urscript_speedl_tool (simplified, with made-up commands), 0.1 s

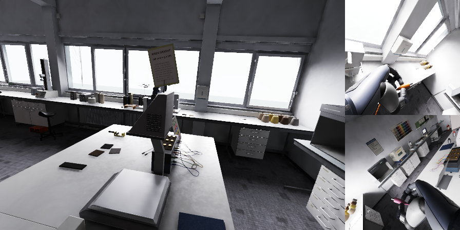R 6 89 2266, 85 38 37, 36 10 -93, 2, tips 18 34 106, 19 57 108, 7 44 64, -10 43 57, -22 41 52. L 66 88 3008, 78 38 -50, -50 -10 -86, 2, tips 18 -34 106, 19 -56 108, 7 -45 63, -10 -43 56, -22 -42 51. Base. Camera 761, 2 25 97, 100 -7 0

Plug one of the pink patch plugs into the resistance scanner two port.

right: speedl(in_tool([0.002, -0.006, 0.006, 0.00, 0.00, 0.00]), a=5)
right: rq_move(255)
right: set_thumb([0.000, 0.000, 0.000])
right: set_index([0.000, 0.000, 0.000])
right: set_middle([0.000, 0.000, 0.000])
right: set_ring([0.000, 0.000, 0.000])
right: set_little([0.000, 0.000, 0.000])
left: speedl(in_tool([0.000, 0.000, 0.000, 0.00, 0.00, 0.00]), a=5)
left: rq_move(254)
left: set_thumb([0.000, 0.000, 0.000])
left: set_index([0.000, 0.000, 0.000])
left: set_middle([0.000, 0.000, 0.000])
left: set_ring([0.000, 0.000, 0.000])
left: set_little([0.000, 0.000, 0.000])
set_base([0.029, 0.001, 0.42])
